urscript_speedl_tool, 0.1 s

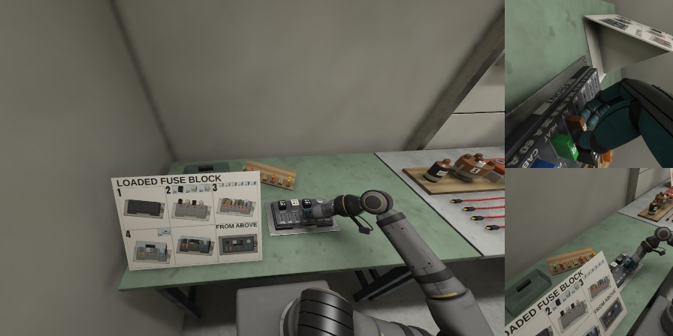R 220 535 359, -7 85 53, -99 0 -12, 16, tips 13 25 104, 18 53 105, 3 53 105. Base. Camera 596, 0 65 76, 100 0 0

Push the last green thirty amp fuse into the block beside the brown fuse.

speedl(in_tool([-0.122, 0.093, 0.005, 0.10, 0.00, 0.15]), a=5)
rq_move(199)
set_thumb([0.000, 0.000, 0.000])
set_index([-0.001, 0.001, 0.011])
set_middle([0.000, 0.000, 0.000])
set_base([0.000, 0.000, 0.00])
